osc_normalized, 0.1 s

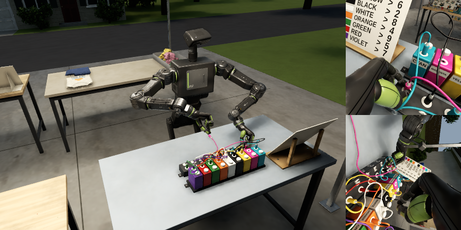R 563 -138 219, 67 19 -71, -27 96 0, 0, tips 14 38 123, 18 49 125, 6 44 68, -10 41 61, -21 40 55. L 576 114 53, 53 -45 -72, -66 -75 -1, 0, tips 17 -37 123, 16 -57 125, 7 -45 63, -10 -43 56, -22 -42 51. Base. Camera 1524 -659 935, -83 27 -49, 33 94 -4

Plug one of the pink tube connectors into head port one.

[0.000, 0.000, 0.000, 0.000, 0.000, 0.000, 1.00, 0.000, 0.000, 0.000, 0.000, 0.000, 0.000, 0.000, 0.000, 0.000, 0.000, 0.000, 0.000, 0.000, 0.000, 0.000, 0.001, 0.000, 0.024, 0.000, 0.000, 0.000, 1.00, 0.000, 0.000, 0.000, 0.000, 0.000, 0.000, 0.000, 0.000, 0.000, 0.000, 0.000, 0.000, 0.000, 0.000, 0.000, 0.000, 0.000, 0.000]
